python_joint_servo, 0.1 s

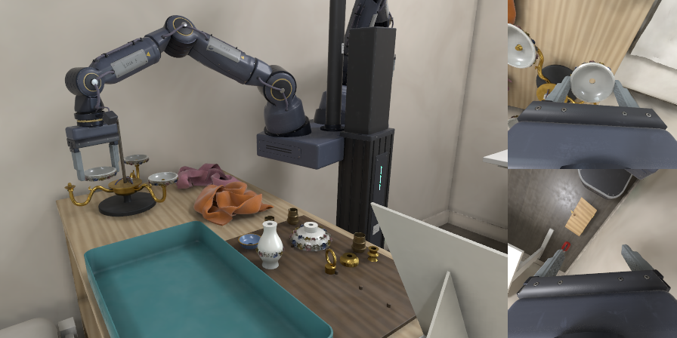R joints 49 -35 -24 119 -20 74 -9, 42 -439 346, 0 0 -100, 87 50 0, 110. L joints 57 46 -49 56 35 70 -92, 165 766 161, 0 0 -100, -7 100 0, 80. Torso joints 573. Base. Camera -748 1102 430, 68 -67 -29, -70 -71 -2
right.servo_j([0.860, -0.603, -0.417, 2.085, -0.353, 1.290, -0.160])
right.gripper.move(0.110)
left.servo_j([0.986, 0.809, -0.860, 0.977, 0.611, 1.215, -1.604])
left.gripper.move(0.080)
torso.move(0.573)
base.move(0.000, 0.000, 0.000)

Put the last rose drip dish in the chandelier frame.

left.servo_j([0.969, 0.891, -0.852, 0.806, 0.613, 1.286, -1.572])
left.gripper.move(0.070)
